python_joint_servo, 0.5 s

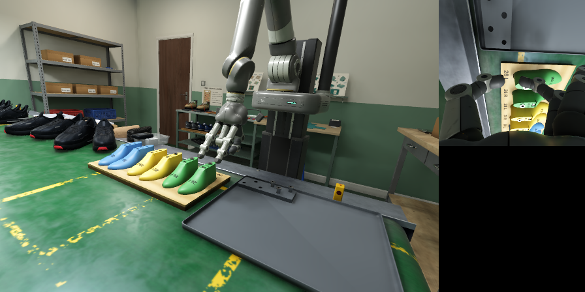R joints 4 29 3 136 -8 14 -6, 439 -8 113, 5 0 -100, 99 9 5, 26, tips 0 -25 158, 30 124 157, 0 24 160, -30 124 157. Torso joints 853. Base. Camera 1006 359 317, -78 -57 -26, -60 80 7
arm.servo_j([0.066, 0.507, 0.045, 2.369, -0.146, 0.246, -0.101])
arm.gripper.move(0.026)
arm.move_thumb(0.000, -0.025, 0.158)
arm.move_index(0.030, 0.124, 0.157)
arm.move_middle(0.000, 0.024, 0.160)
arm.move_ring(-0.030, 0.124, 0.157)
torso.move(0.853)
base.move(0.000, 0.000, 0.000)

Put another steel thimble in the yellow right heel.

arm.servo_j([-0.326, 0.559, -0.018, 2.448, -0.023, 0.097, 0.190])
arm.move_thumb(0.000, -0.026, 0.158)
arm.move_index(0.030, 0.125, 0.157)
